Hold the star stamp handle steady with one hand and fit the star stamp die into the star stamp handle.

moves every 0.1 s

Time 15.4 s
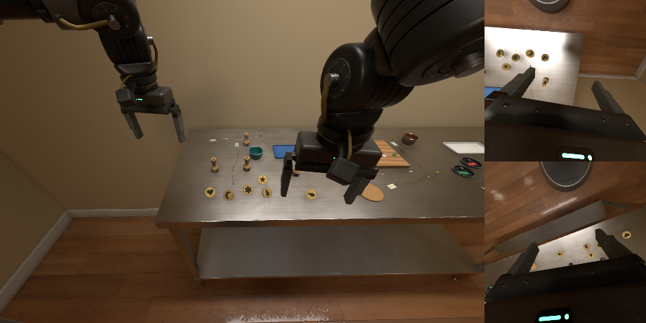C542 R537573303500600500401500514110e598502293 L446570348500600500401500513110e402499306

R500500500500500500460
R498502506501506500460e498496498
R496506515503515500460e493491496
R493512526506526500461e487485493
R491517534508536501500e480481492
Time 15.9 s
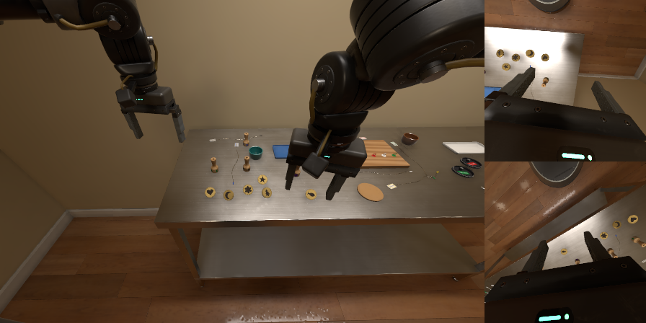C542 R535575308501600504405499531070e595499292 L446570348500600500401500513110e402499306

R490519537510542502500e478488498
R490519537511544504500e481501507
R491520536511544506500e484511514
R492521535511544507500e482508511
R492522534512544508500e481508511
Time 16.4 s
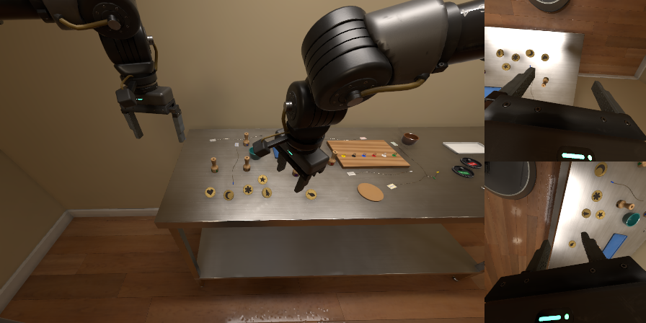C542 R530586327503598521457482589060e585498295 L446570348500600500401500513110e402499305

R491521532512543509500e483512513
R491522531512543511500
R491523531512542513500
R493524530512542514500
R493524530512542516500
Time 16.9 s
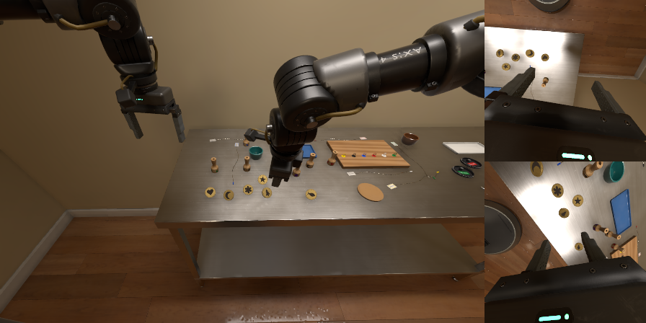C542 R526597343505593537530464588060e578507302 L446570348500600500401500513110e402499306

R492525529513541517500
R492526528513540518500
R493527527513539519500
R493529528513539520500e487531514
R494531527513539522500e487533513
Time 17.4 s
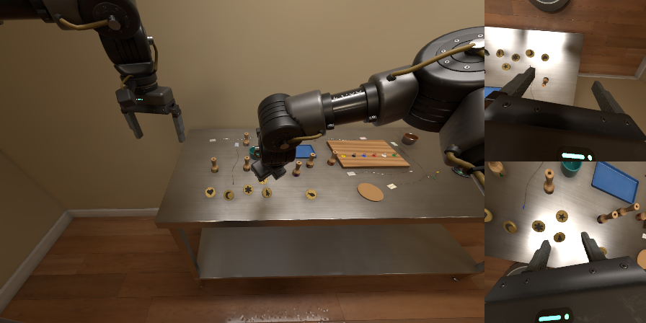C542 R523610357506585552587470539060e572522310 L446570348500600500401500513110e402499306

R494533526513537523500
R495534522512534522500
R496533518511528520500
R498528513508520515500
R500522508505511509500
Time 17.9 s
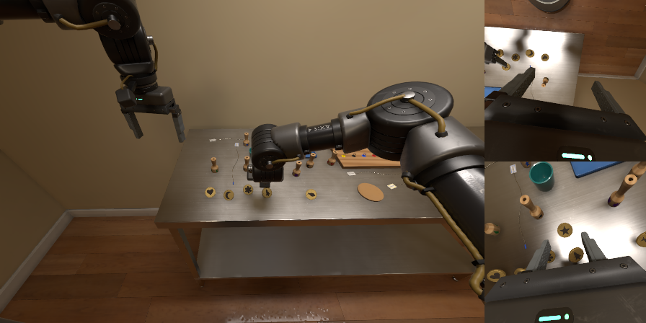C542 R521625366508578562600498491060e568539315 L446570348500600500401500513110e402499305

R500514503502505504500
hold
hold
hold
R501507506
R502514513500499500500
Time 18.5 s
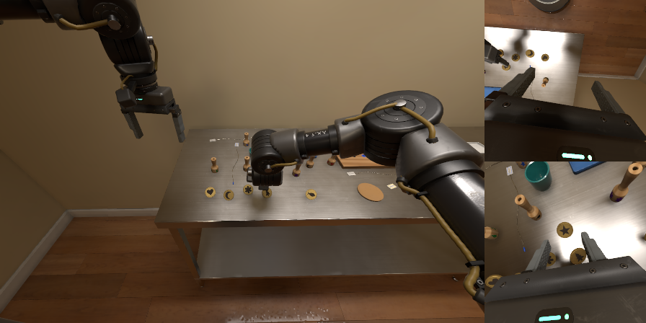C542 R521628367507577563599500488060e568543316 L446570348500600500401500513110e402499306

R502519516
R502518515500499500500
R501516513
R501512510
R501508507
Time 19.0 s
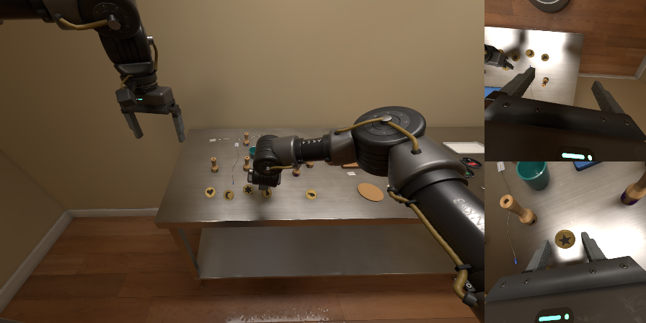C542 R522637375507577563599500489060e567550316 L446570348500600500401500513110e402499306

R501505504
hold
hold
hold
R500500500500500500460
R500500500500500500460
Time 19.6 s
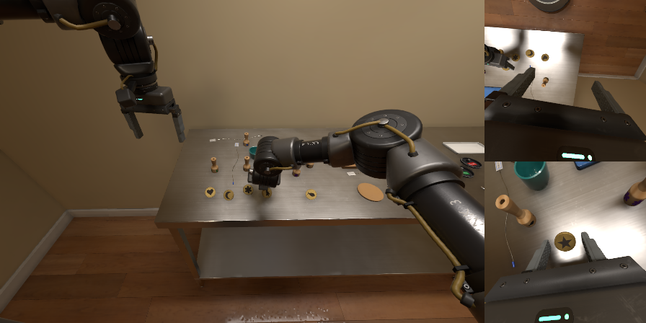C542 R522638376507577563599500489060e567551316 L446570348500600500401500513110e402499306

R500500500500500500460
R500500500500500500460
R500500500500500500490
R500500499500500500490
R500500499500500500490
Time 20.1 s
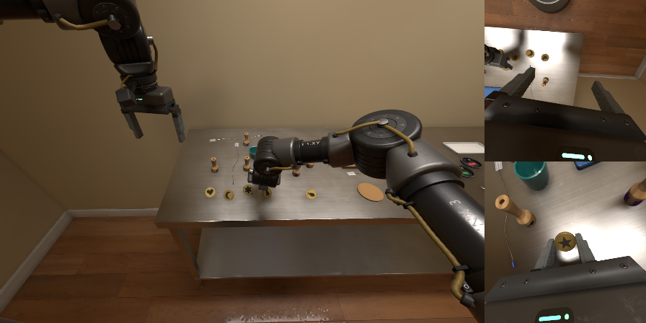C542 R522638376507577563599500489039e567551316 L446570348500600500401500513110e402499306

hold
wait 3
R503488499
R507477497
R516465491496500501500e521469496
R526463484492500501500e531464493
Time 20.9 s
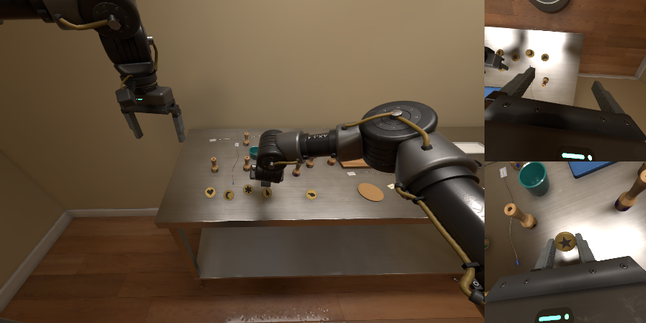C542 R524633375507577563599500490039e571546316 L446570348500600500401500513110e402499305

R534462479488500501500
R539468476487500501500
R542472475486500501500
R543475474486500502500
R544477473486500502500
